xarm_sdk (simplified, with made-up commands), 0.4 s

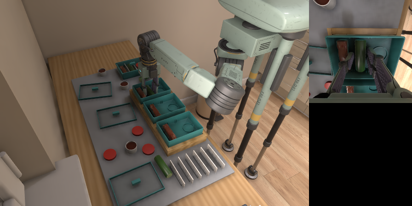R 577 -96 62, 0 0 -100, -100 -1 0, 36. Base. Camera 897 640 715, -31 -67 -67, -90 43 0
arm.set_servo_cartesian([577.1, -96.0, 61.6, -179.9, -0.1, -89.6])
arm.set_gripper_position(253)
base.move(0.0, 0.0, 0.0)

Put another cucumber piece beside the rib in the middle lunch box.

arm.set_servo_cartesian([576.8, -97.0, 98.0, -179.9, -0.1, -89.6])
